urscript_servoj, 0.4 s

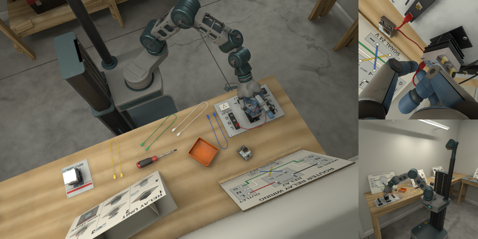R joints -30 75 33 92 27 16 -68, 497 -420 966, 7 -69 -72, 99 11 0, 2, tips 0 -13 159, -24 0 99, 0 8 155, -126 0 136. Torso joints 574. Base. Camera 77 -739 1996, 8 38 -92, 93 -37 -7
servoj([-0.5180, 1.3012, 0.5783, 1.6107, 0.4763, 0.2732, -1.1850])
rq_move(252)
set_thumb([0.000, -0.013, 0.159])
set_index([-0.024, 0.000, 0.099])
set_middle([0.000, 0.008, 0.155])
set_ring([-0.126, 0.000, 0.136])
set_torso([0.574])
set_base([0.000, 0.000, 0.0000])

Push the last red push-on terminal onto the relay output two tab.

servoj([-0.5171, 1.2998, 0.5794, 1.6099, 0.4760, 0.2740, -1.1852])
rq_move(255)
set_thumb([0.000, 0.004, 0.149])
set_middle([0.000, -0.003, 0.148])
set_base([0.000, 0.000, -0.0002])
